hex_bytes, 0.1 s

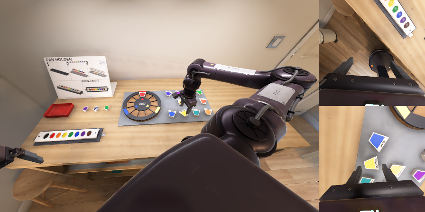R 166 542 430, 0 100 0, -39 0 92, 61. L -448 390 47, 0 100 0, 72 0 69, 110. Base. Head -44 50. Camera 618, 0 77 64, 100 0 0

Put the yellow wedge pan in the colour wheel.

7F17F88348017FC7C971F800800800800800800000800800800800800
